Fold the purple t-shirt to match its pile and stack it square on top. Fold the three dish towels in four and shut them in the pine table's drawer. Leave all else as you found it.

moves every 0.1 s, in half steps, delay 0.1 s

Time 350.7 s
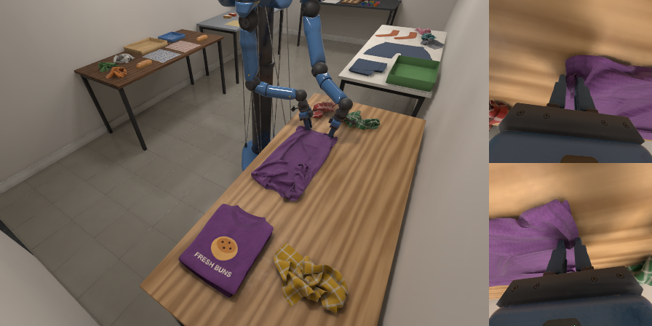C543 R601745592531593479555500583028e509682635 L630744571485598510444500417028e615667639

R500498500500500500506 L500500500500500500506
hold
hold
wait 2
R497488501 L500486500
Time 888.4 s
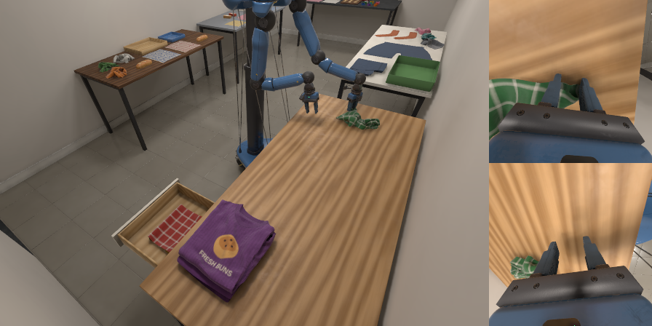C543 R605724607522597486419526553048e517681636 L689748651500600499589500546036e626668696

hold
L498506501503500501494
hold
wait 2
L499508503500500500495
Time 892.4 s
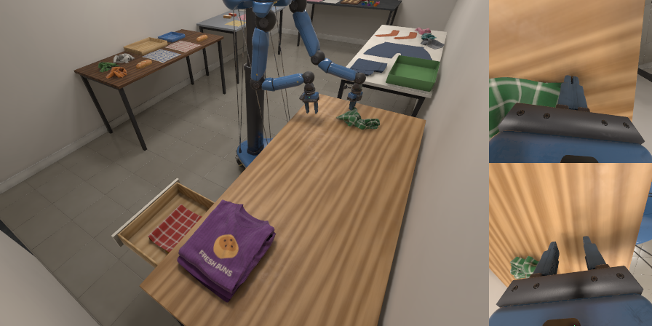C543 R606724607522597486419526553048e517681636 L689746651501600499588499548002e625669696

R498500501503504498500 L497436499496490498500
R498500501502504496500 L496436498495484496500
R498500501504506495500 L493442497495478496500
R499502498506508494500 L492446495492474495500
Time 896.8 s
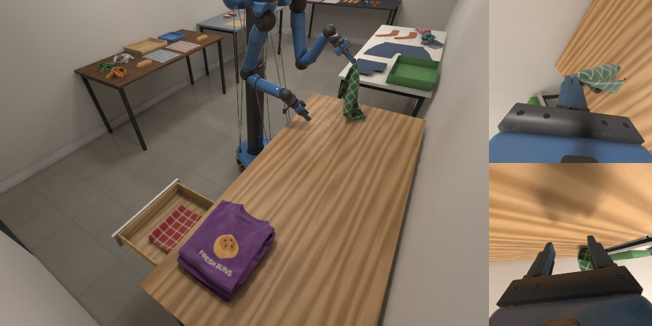C543 R601731606570571502497501600063e501675657 L663652633565563457430571498003e600678701

hold
L500500500500500500500
hold
hold
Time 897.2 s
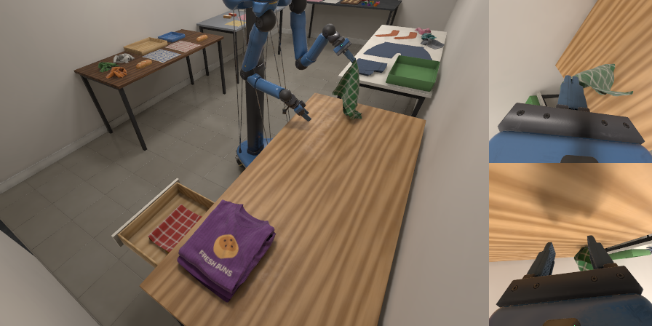C543 R600731606571571502497500600063e501674658 L663652633565562457430571496003e600678701

hold
hold
hold
hold
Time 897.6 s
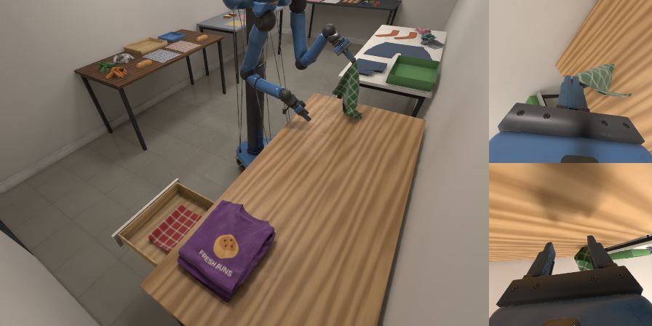C543 R600731606571571502497501600063e501674658 L663652633565562457430571496003e600678701

hold
hold
hold
hold
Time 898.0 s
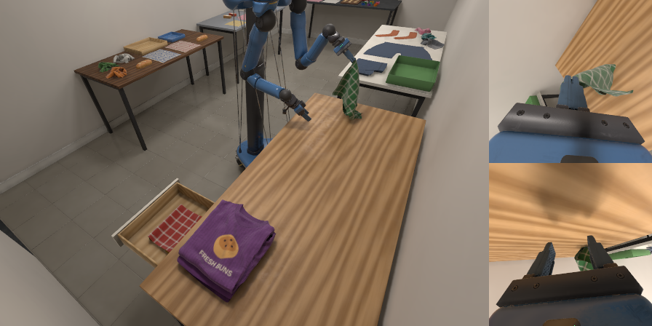C543 R601731606571571502497501600063e501674658 L663652633565562457430571496003e600678701

hold
hold
hold
hold
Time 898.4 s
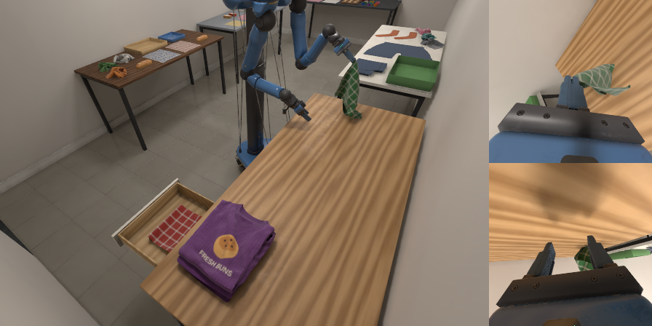C543 R601731606571571502497501600063e501674658 L663652633565562457430571496003e600678701

hold
hold
B499499500
B496496500
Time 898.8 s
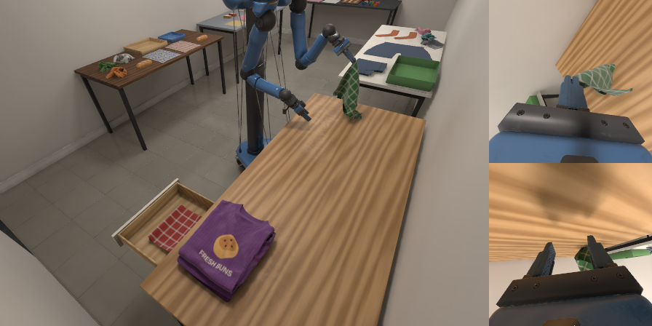C543 R600731606571571502497501600063e501674658 L663652633565562457430571496003e600678701

B493492500
B491489500
B488487500
B486484500
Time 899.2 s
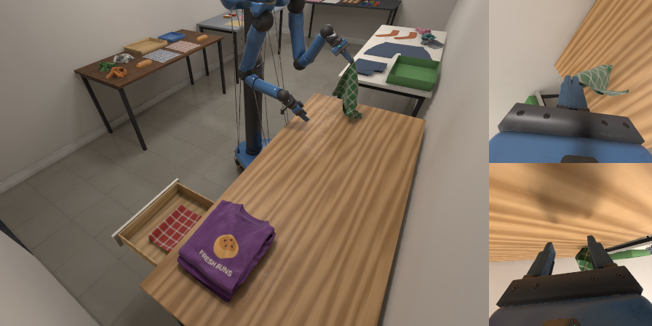C543 R595731604571571502497501600063e495674656 L657652632565562457430571496003e594678699

B483481499
B481479499
B479477500
B477475500
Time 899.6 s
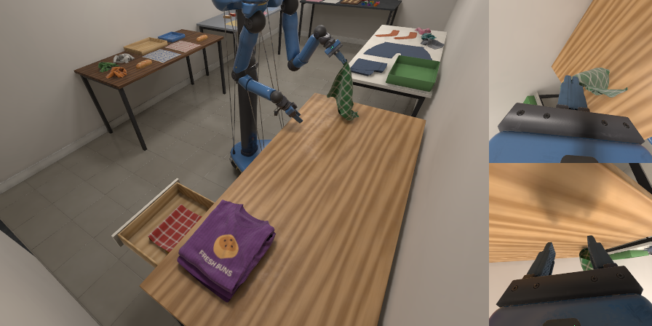C543 R584731602570571502497501600063e486674654 L647652629565562456430571496003e585678697

B475472500
B473470499
B472468499
B470467500
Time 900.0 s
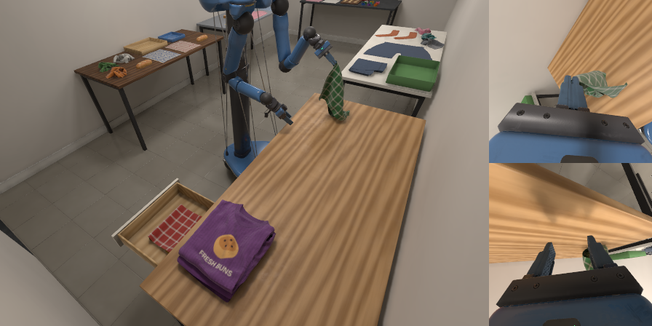C543 R568731597571571502497501600063e470674650 L630652624565562456430571496003e569678692

B469465500
B468464499
B467463499
B466462500
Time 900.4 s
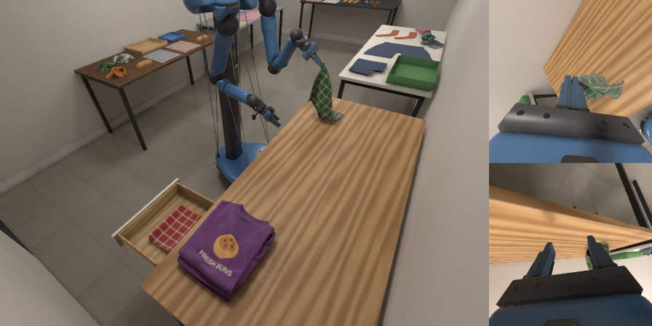C543 R547731591571571501497501600063e450674644 L610652618565562456430571496003e549678687

B465462500
B465462499
B465461499
B466461500
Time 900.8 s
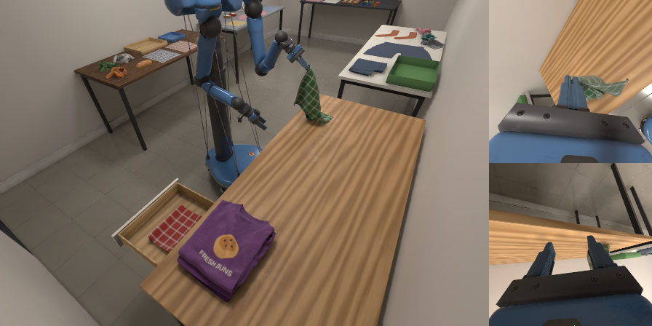C543 R521731585571571501498501600063e422674637 L584652611565562456430571496003e521678679

B466462500
B466462499
B466463499
B468464499
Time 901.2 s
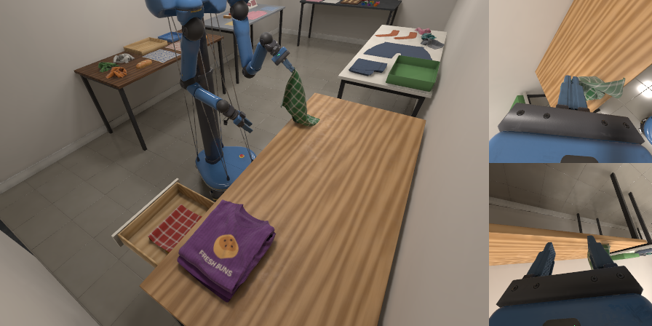C543 R499731579571571501498500600063e400674631 L562652605565562456430571496003e499678673

B469465500
B470466500
B471468500
B473470499
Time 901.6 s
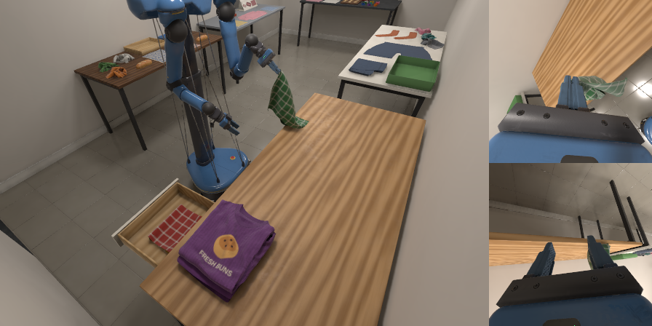C543 R479731573571571501498500600063e380674626 L542652600565562456430571496003e479678668

B475472499
B476474499
B478476500
B481478500
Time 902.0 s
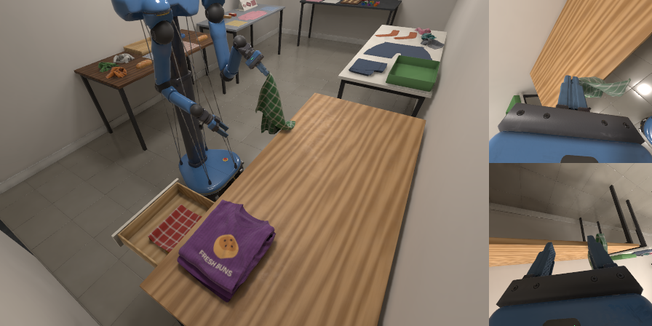C543 R465731570571571501498500600063e368674623 L528652596565562456430571497003e467678665

B483481500
B485484500
B488487500
B491489500
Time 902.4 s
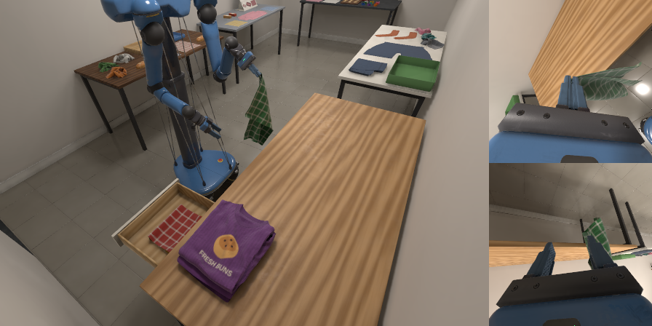C543 R454731567571571501498500600063e356674620 L517652593565562456430571497003e456678662

B493492500
B495495500
hold
hold
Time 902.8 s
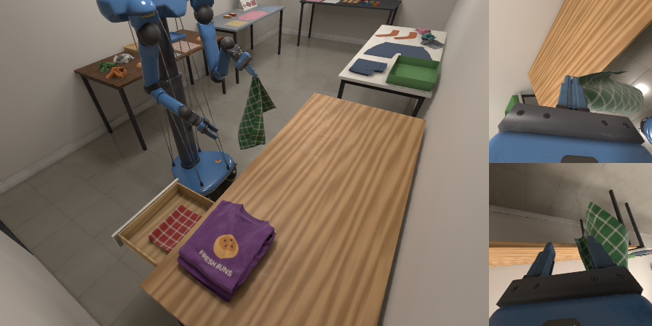C543 R450731566571571501498500600063e351674619 L513651592565562456430571497003e451678661

hold
hold
hold
hold
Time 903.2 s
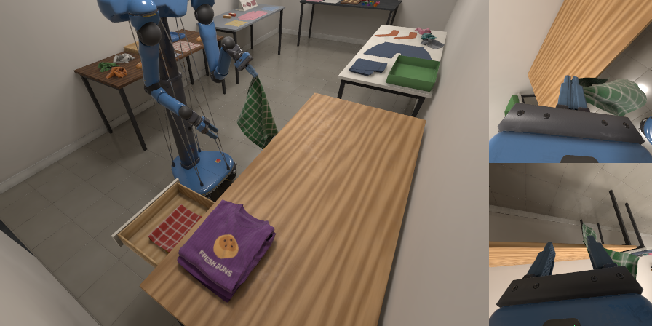C543 R451731566571571501498501600063e352674619 L514652592565562456429571497003e451678661

hold
hold
hold
hold
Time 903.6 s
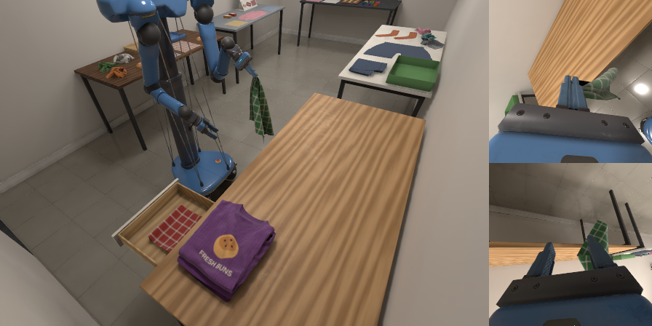C543 R450731566571571501498501600063e352674619 L513652592565562456430571497003e451678661

hold
hold
hold
hold
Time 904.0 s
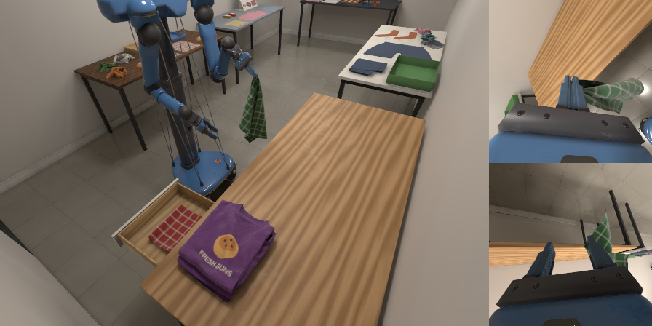C543 R451731566571571501498501600063e352674619 L513652592565562456430571497003e451678661

hold
hold
hold
hold
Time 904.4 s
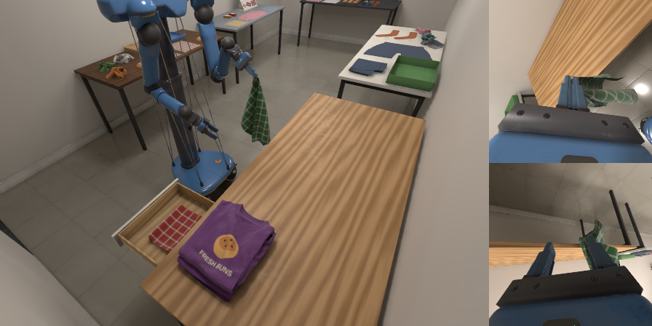C543 R451731566571571501498501600063e352674619 L513652592565562456430571497003e451678661

hold
hold
hold
hold
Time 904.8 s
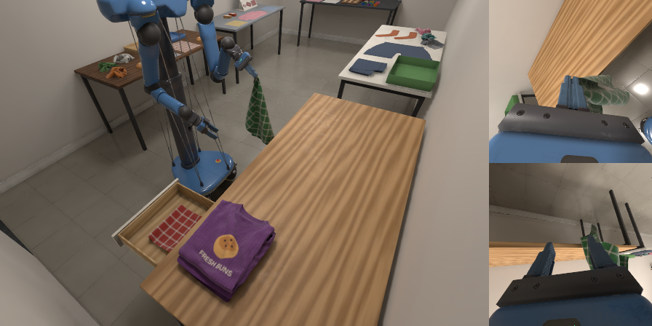C543 R451731566571571501498501600063e352674619 L513652592565562456430571497003e451678661

hold
hold
hold
hold
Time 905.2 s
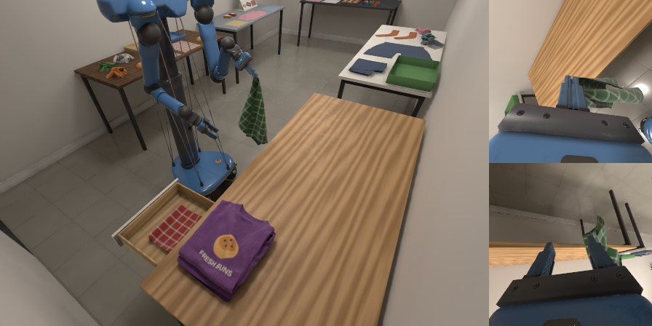C543 R451731566571571501498501600063e352674619 L513652592565562456430571497003e451678661

hold
hold
hold
hold
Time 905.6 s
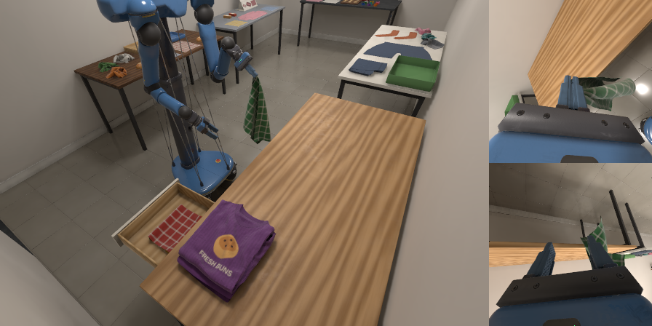C543 R451731566571571501498501600063e352674619 L513652592565562456430571497003e451678661

hold
hold
hold
hold
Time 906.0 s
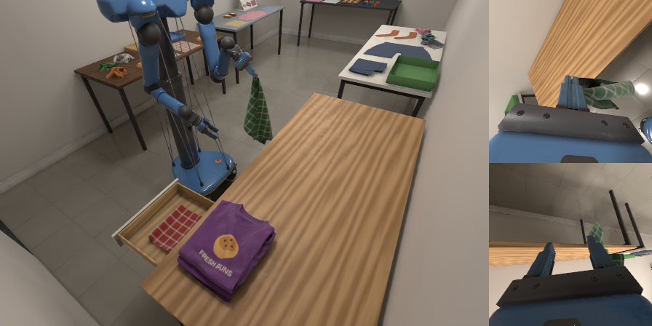C543 R451731566571571501498501600063e352674619 L513652592565562456430571497003e451678661

hold
hold
hold
hold
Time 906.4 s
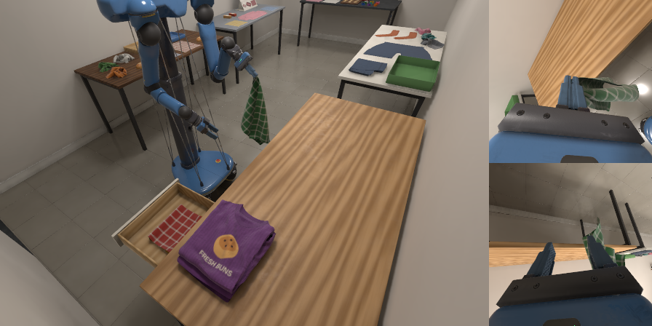C543 R451731566571571501498501600063e352674619 L513652592565562456430571497003e451678661

hold
hold
hold
hold
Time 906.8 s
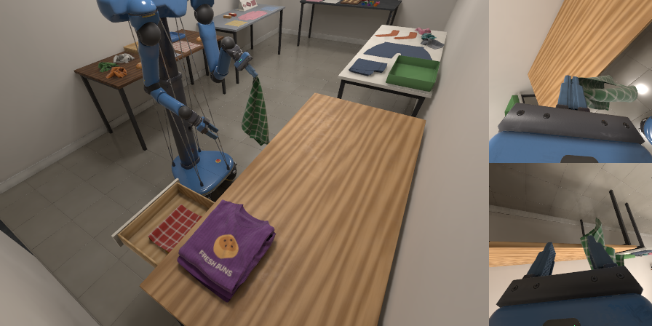C543 R451731566571571501498501600063e352674619 L513652592565562456430571497003e451678661

hold
hold
hold
hold
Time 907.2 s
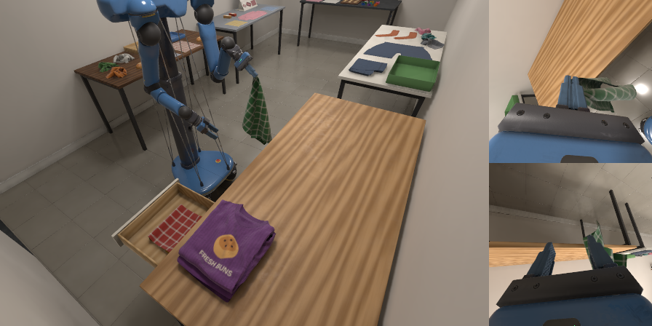C543 R451731566571571501498501600063e352674619 L513652592565562456430571497003e451678661

hold
hold
hold
hold
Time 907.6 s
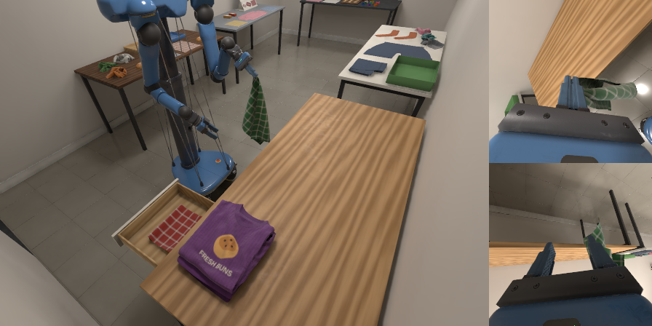C543 R451731566571571501498501600063e352674619 L513652592565562456430571497003e451678661

hold
hold
hold
hold
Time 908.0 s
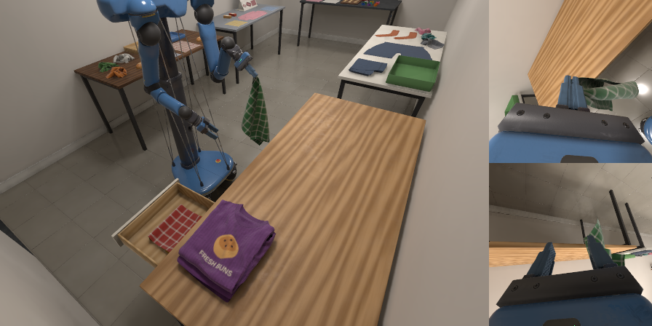C543 R451731566571571501498501600063e352674619 L513652592565562456430571497003e451678661

hold
hold
hold
hold
